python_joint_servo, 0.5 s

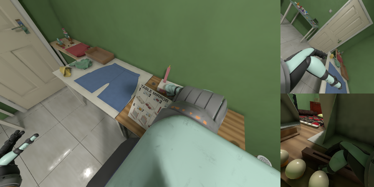R joints -16 54 -6 65 126 -127 -70, 43 -522 18, -57 -7 -82, -12 99 0, 38, tips 12 14 104, 18 64 105, 3 65 106. L joints -1 23 -17 141 26 -56 131, 407 108 363, 48 -88 1, -84 -46 29, 81, tips 13 10 103, 18 -89 104, 3 -89 105. Torso joints 329. Base. Head -51 50. Camera 62 -61 712, 36 -50 -79, -78 -63 4
right.servo_j([-0.272, 0.941, -0.104, 1.129, 2.197, -2.208, -1.214])
right.gripper.move(0.038)
right.move_thumb(0.012, 0.014, 0.104)
right.move_index(0.018, 0.064, 0.105)
right.move_middle(0.003, 0.065, 0.106)
left.servo_j([-0.016, 0.410, -0.303, 2.460, 0.461, -0.969, 2.290])
left.gripper.move(0.081)
left.move_thumb(0.013, 0.010, 0.103)
left.move_index(0.018, -0.089, 0.104)
left.move_middle(0.003, -0.089, 0.105)
torso.move(0.329)
base.move(0.000, 0.000, 0.000)
head.move(-0.893, 0.877)

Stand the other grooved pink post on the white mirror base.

right.servo_j([-0.275, 0.933, -0.096, 1.128, 2.185, -2.210, -1.215])
right.gripper.move(0.027)
right.move_thumb(0.012, 0.020, 0.104)
right.move_index(0.018, 0.059, 0.105)
right.move_middle(0.003, 0.059, 0.105)
left.servo_j([-0.015, 0.409, -0.303, 2.462, 0.461, -0.972, 2.290])
